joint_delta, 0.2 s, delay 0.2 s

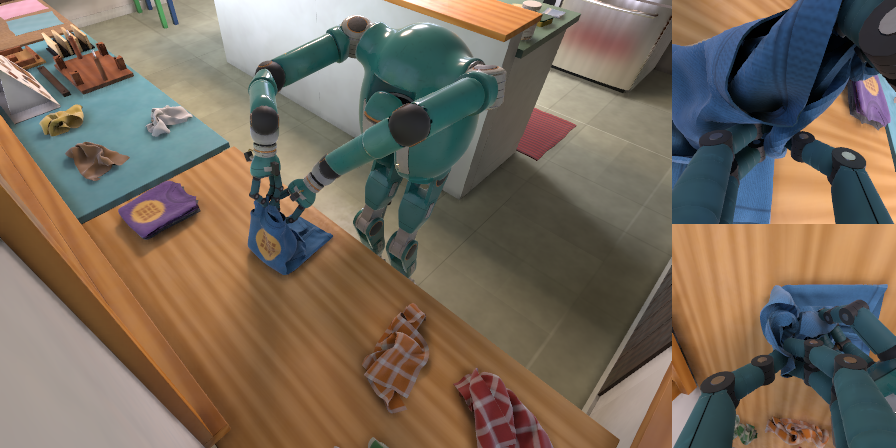R joints 82 32 -57 75 -110 84 50, 588 -41 967, 26 15 -95, -96 -7 -27, 0, tips 0 -5 142, 12 8 145, -12 7 144. L joints 105 25 -120 95 -158 41 69, 553 -56 873, 68 -35 -65, 3 -87 50, 0, tips 0 2 140, 12 -9 145, -12 -6 144. Torso joints 487. Base. Camera 1003 665 1761, -47 -48 -74, -71 70 0

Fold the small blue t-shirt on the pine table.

Rt500521487i500482492m500482491 L499507503521497508500500t500483490i500519491m500516491 B500500500
